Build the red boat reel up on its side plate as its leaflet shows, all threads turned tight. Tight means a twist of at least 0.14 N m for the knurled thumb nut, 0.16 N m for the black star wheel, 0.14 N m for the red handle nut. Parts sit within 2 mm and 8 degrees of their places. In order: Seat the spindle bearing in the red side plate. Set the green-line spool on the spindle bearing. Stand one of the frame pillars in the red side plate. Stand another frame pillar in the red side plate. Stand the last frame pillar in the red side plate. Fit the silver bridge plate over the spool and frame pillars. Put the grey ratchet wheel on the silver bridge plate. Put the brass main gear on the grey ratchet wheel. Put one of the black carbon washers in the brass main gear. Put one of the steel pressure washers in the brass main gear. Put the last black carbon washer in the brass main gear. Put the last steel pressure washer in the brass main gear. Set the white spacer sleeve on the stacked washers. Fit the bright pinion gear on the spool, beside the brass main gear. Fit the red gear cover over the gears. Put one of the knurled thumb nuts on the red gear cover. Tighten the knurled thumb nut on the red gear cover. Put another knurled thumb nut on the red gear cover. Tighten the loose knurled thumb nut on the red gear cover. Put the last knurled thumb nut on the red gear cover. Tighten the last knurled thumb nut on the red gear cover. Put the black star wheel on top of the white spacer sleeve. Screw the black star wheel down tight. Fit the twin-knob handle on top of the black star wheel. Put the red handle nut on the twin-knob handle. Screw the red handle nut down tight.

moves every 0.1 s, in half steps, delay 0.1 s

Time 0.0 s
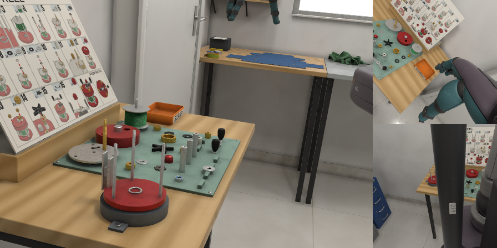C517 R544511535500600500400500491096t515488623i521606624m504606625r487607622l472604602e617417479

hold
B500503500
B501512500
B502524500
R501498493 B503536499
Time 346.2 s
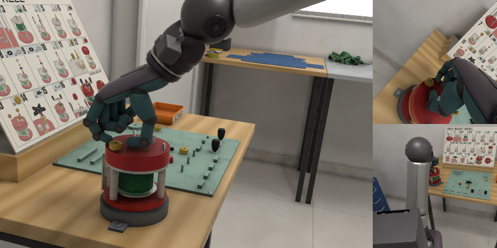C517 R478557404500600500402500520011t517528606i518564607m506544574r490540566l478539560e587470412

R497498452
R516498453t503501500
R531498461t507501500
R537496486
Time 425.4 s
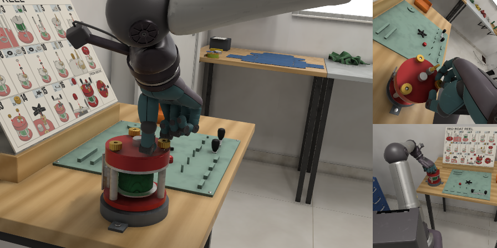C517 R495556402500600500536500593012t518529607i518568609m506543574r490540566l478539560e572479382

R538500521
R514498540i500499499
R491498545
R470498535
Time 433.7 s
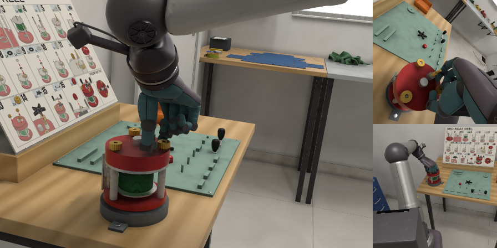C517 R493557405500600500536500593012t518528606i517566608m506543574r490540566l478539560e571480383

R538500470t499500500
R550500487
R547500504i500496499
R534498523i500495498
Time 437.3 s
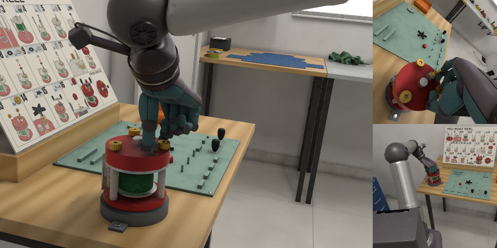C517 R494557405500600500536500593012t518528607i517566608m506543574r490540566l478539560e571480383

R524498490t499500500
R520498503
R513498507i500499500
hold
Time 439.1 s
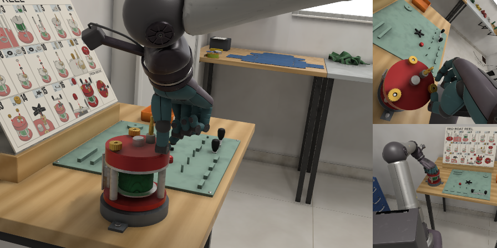C517 R497557405500600500535500594013t513527607i517566608m506543574r490540566l478539560e574478383

R493500467t504502499
R517498458t501501500
R538500470
R548500486t499500500
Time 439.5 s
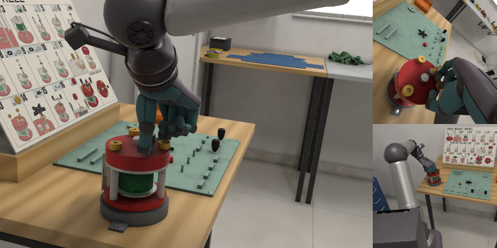C517 R494557403500600500536500593011t519529606i517567608m506543574r490540566l478539560e571480381

R547500504i500496499
R532498524i500495499
R508498542i500499500
R487500544
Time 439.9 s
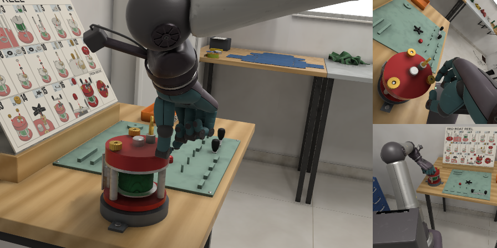C517 R500557402500600500536500593011t518529606i517565608m506543574r490540566l478539560e576477382

R467500532
R456500515
R456498498
R468498484t504502499
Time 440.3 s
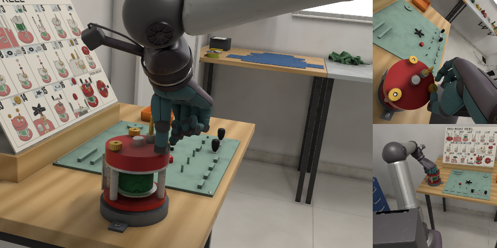C517 R497557405500600500535500594013t514527607i517565608m506543574r490540566l478539560e574478382

R493498467t502502499
R517498458
R537500469t499500500
R548500486
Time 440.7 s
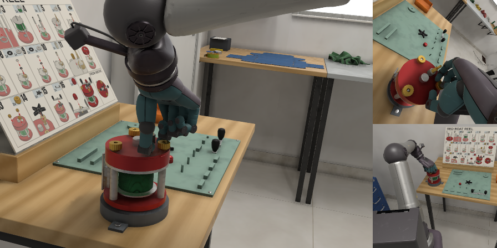C517 R494557403500600500536500593011t518529606i517566608m506543574r490540566l478539560e571480381

R547500504i500496498
R534500526
R510498541
R487498544
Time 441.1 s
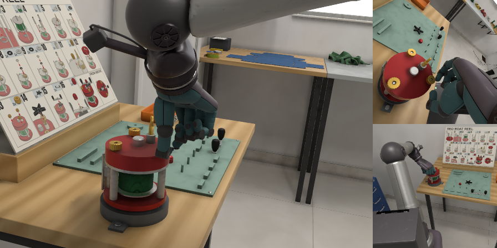C517 R500557402500600500536500593011t517528606i517566607m506543574r490540566l478539560e576477381

R467500532i500500501e470516513
R456500515
R458500497t504502499
R468498481
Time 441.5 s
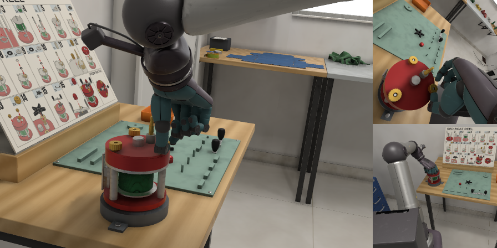C517 R497557406500600500535500594013t514526608i517566608m506543574r490540566l478539560e574478383

R493498465t503502498
R517498458t500501500
R538500470
R550500487i500499499
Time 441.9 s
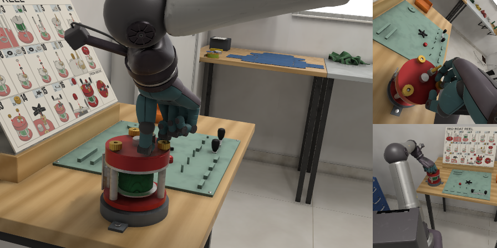C517 R494557402500600500536500593012t518529606i518567609m506543574r490540566l478539560e571480382

R547500504i500496498
R532500524i500496498
R508498542t500499500
R487498544i500500501
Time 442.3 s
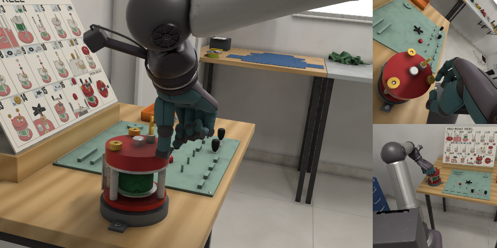C517 R500557402500600500536500593011t518529606i517566607m506543574r490540566l478539560e576477382

R467498532i500500501
R456500515
R456500498t503501500
R466500483t504502499
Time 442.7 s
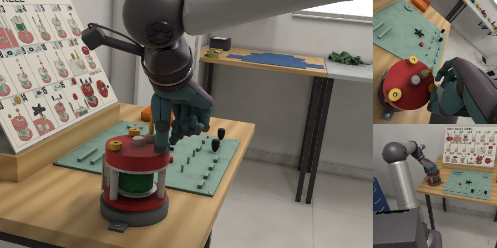C517 R497557405500600500535500594013t514526607i517566608m506543574r490540566l478539560e574478383

R493498465t502502499
R517498458
R538498470t499500500
R550500487t499500500i500499499
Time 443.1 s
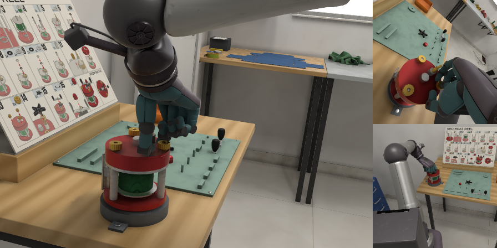C517 R494557402500600500536500593012t518528606i518567608m506543574r490540566l478539560e571480381

R547500504
R534500523i500496498
R510498541i500498500
R487498544i500499500
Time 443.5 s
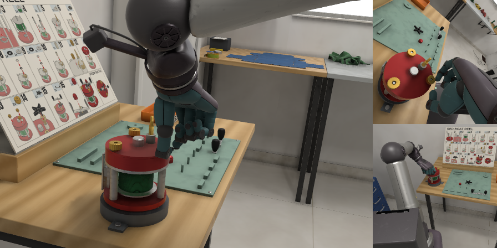C517 R500557402500600500536500593011t517528606i517566607m506543574r490540566l478539560e576477382

R467498532
R456500515i500501500
R456500498t503501499
R466500483t505502499
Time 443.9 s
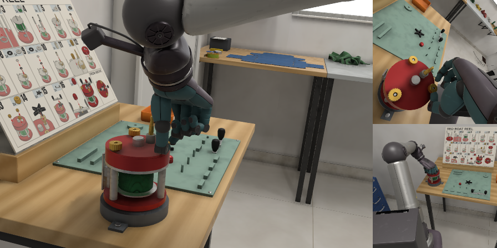C517 R497557405500600500535500594013t514527607i517565608m506543574r490540566l478539560e574478382

R493498467t503502499
R517498458t501500500
R538498470t499500500
R550500487i500499500
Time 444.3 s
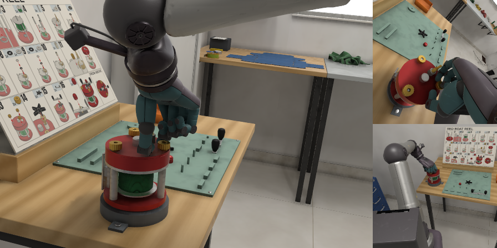C517 R494557402500600500536500593011t519529606i518567608m506543574r490540566l478539560e571480381

R547500504i500495499
R534498526
R510498541
R487498544i500501500e486504517
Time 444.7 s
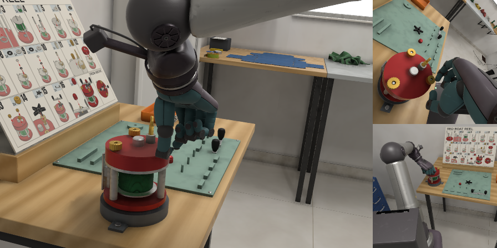C517 R500557402500600500536500593011t517528606i517565608m506543574r490540566l478539560e577477381

R466500531i500501500e469516511
R455500517e460524505
R455500497
R466500483t506501499
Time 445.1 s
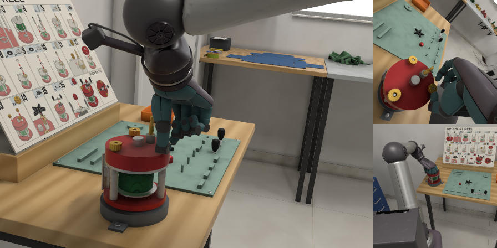C517 R497557405500600500535500594013t513527607i517566608m506543574r490540566l478539560e574478383

R493500467t504501499
R517498458t501500500
R538498470t499500500
R550498487
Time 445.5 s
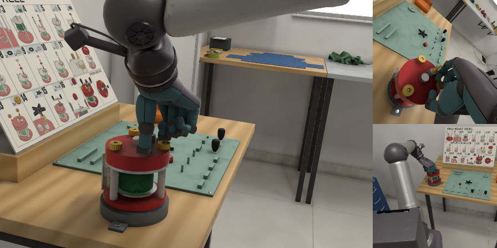C517 R494557403500600500536500593012t519528606i518567608m506543574r490540566l478539560e571480381

R547498504i500496499
R532500524i500495499
R510500541i500498500
R487500544
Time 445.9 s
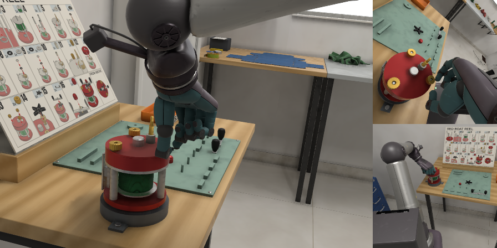C517 R500557402500600500536500593012t518528606i517566608m506543574r490540566l478539560e576477382

R467498532i500501500
R456498518
R462498513
Rt506502499
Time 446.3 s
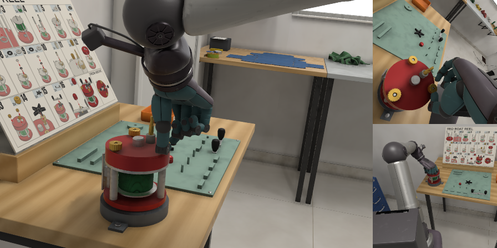C517 R497557405500600500535500594013t513527607i517566608m506543574r490540566l478539560e574478383

hold
hold
Rt499500500
hold
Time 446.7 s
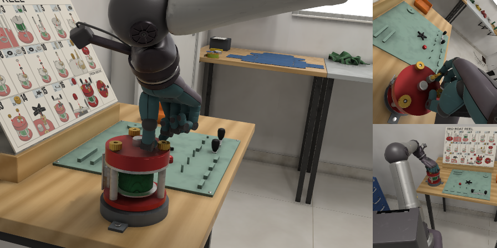C517 R494557407500600500536500593011t519529606i517566608m506543574r490540566l478539560e571480383

R499500499
R494500486
R493498473
R504498462
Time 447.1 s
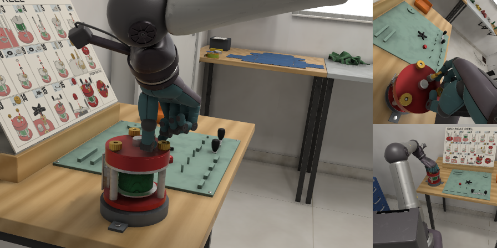C517 R493557406500600500536500593011t517528606i517566608m506543574r490540566l478539560e571480382

R520498460
R538500473
R550500487
R547500504i500495499
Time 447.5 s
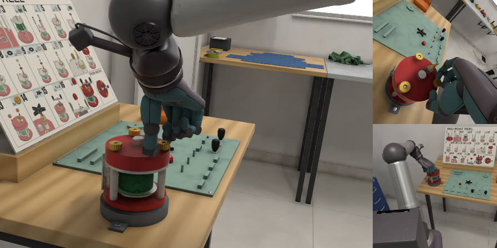C517 R496557402500600500536500593013t517528606i517570609m506543574r490540566l478539560e572479381

R534498526i500495499
R510498541i500498500
R487498544
R466500531i500501500
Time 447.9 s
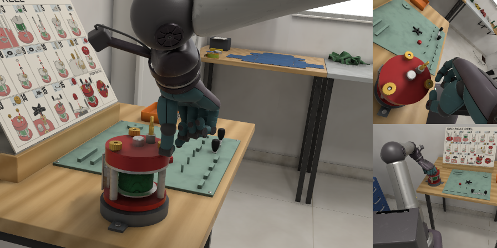C517 R500557404500600500536500593011t517528606i517565608m506543574r490540566l478539560e577476382

R456500515
R453500498t505501500
R462500481t509500500
R490500470t507502499
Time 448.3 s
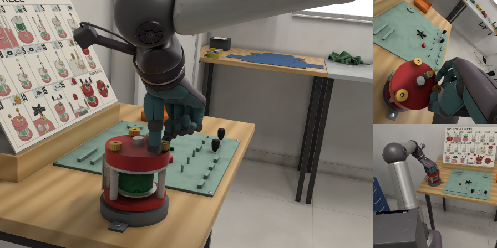C517 R494557406500600500536500593012t516528607i518566608m506543574r490540566l478539560e573479382

R519498459t501500499
R538498470t499500500
R548500486
R547500504i500496499
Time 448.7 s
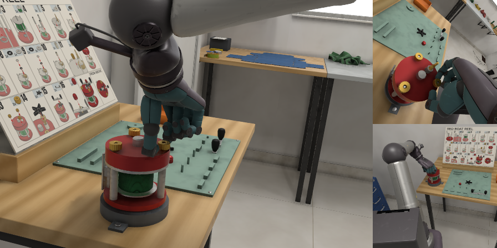C517 R496557402500600500536500593013t518528606i517570609m506543574r490540566l478539560e572479380

R532498524i500495499
R510498541i500498500e506492520
R487498544i500499500
R467500532i500501500
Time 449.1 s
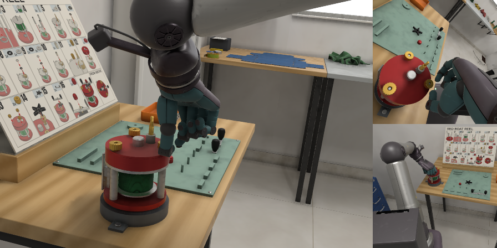C517 R500557404500600500536500593011t518528607i517565608m506543574r490540566l478539560e577476382

R456500515
R459500498
R470500484t507501499
R497500477t504502499
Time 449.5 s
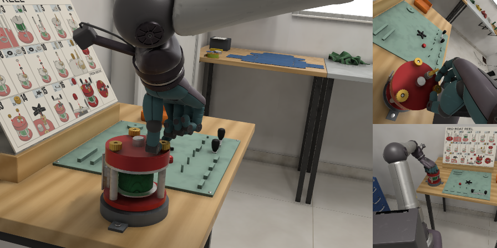C517 R494557406500600500536500593012t516528607i518566608m506543574r490540566l478539560e572479382

R518496476t501501500
R524498490t499500500
R520498503
R513500507
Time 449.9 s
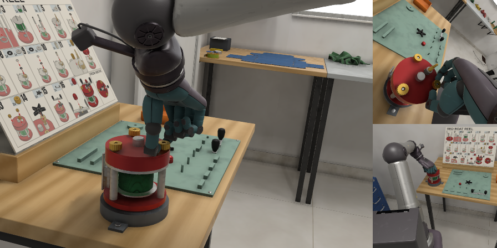C517 R496557403500600500536500593011t518529607i517566608m506543574r490540566l478539560e573479382

hold
hold
R501498504
hold
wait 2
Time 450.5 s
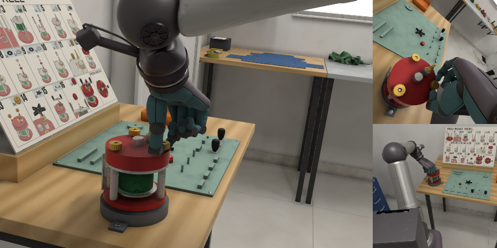C517 R497557404500600500536500593012t517528606i517566608m506543574r490540566l478539560e574478382

hold
R503500503500478500500
R504500504500454500500
R504498504500434500500
R504498504501430501500
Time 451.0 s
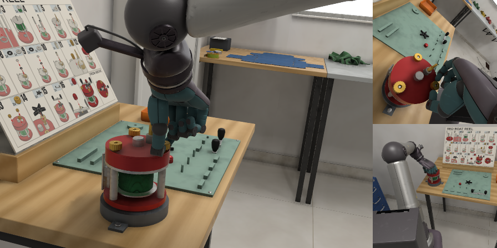C517 R497557404500600500524500597011t517528606i518566608m506543574r490540566l478539560e576477382

R503498503501446501500
hold
R501498501
Rt500505500i500495500
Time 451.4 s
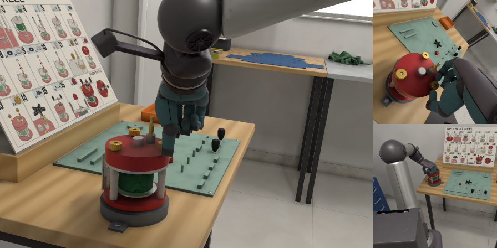C517 R497557404500600500497500600011t517528606i518566608m506543574r490540566l478539560e583473385

hold
Ri500495500
Rt500498500i501495500
Rt501502498i501496498
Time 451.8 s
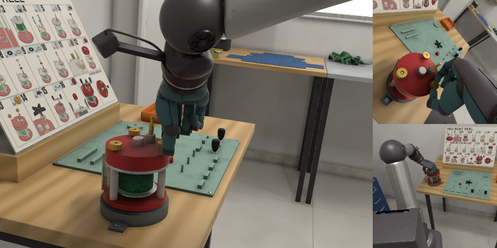C517 R497557404500600500495500600006t517532607i518562608m506543574r490540566l478539560e583472385

Rt502512494i503488493m500500498r500501498l501500498
Rt503521488i504482487m500500497r500500497
Rt503522487i504480486m500500497l501500497
R500498500500502500500t503523487i504479486m500500497r500500497
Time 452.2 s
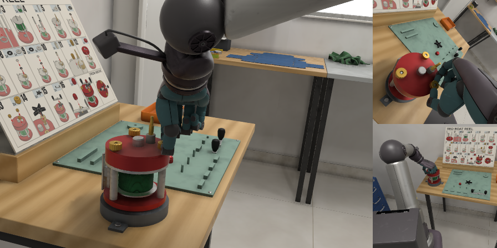C517 R497557404500600500496500600004t518533605i519559607m506543572r490540564l479539558e583472385

R500496500500514500500m500500497r500500497l501500497
R500496500500530500500m500500497
R497496500499542501500m500500497r500500497l500500498
R497496500499550501500i504480487m500500497l500500498
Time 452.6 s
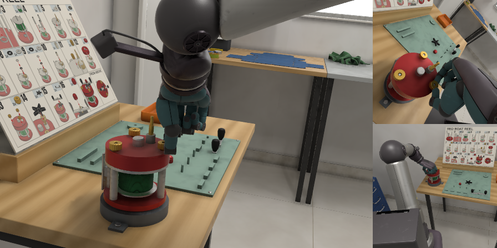C517 R498557404500600501504499600000t514535605i519558606m507543568r490540561l479539555e582473384

R497496500500552500500
R497496500500554500500m500500497r500501498l500501498
R497496500500554500500
R497496500500554500500
